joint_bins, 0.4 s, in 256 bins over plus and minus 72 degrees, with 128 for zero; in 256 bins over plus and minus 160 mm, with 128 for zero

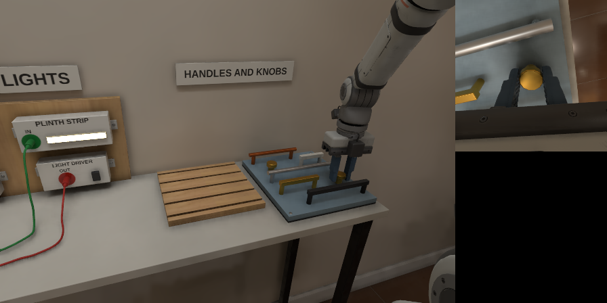R joints 41 25 113 0 41 167, 420 -314 42, 0 0 -100, -47 -88 0, 28. Torso joints 464. Camera 96 317 412, 71 -55 -43, -60 -80 3

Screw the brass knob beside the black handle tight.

128 128 128 128 128 128 101 128
